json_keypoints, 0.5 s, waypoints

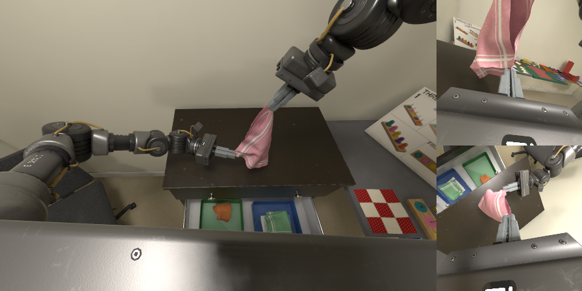R 443 -126 753, 5 40 -92, 22 89 40, 2. L 421 -36 532, -22 -98 1, -96 22 16, 2. Base. Camera 120 2 1051, 54 2 -84, 4 -100 0
{"right": {"points": [436.7, -173.6, 862.6, 440.8, -135.6, 748.3, 445.6, -116.3, 756.9]}, "left": {"points": [447.1, 81.1, 530.4, 410.3, -33.6, 533.6, 431.1, -38.3, 530.1]}, "base": [0.0, 0.0, 0.000]}

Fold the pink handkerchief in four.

{"right": {"points": [433.5, -164.2, 842.7, 427.7, -124.5, 729.1, 437.8, -108.2, 736.1]}, "left": {"points": [425.0, 118.9, 559.7, 389.4, 5.1, 543.7, 408.7, 1.3, 540.0]}, "base": [-0.2, 0.0, 0.000]}
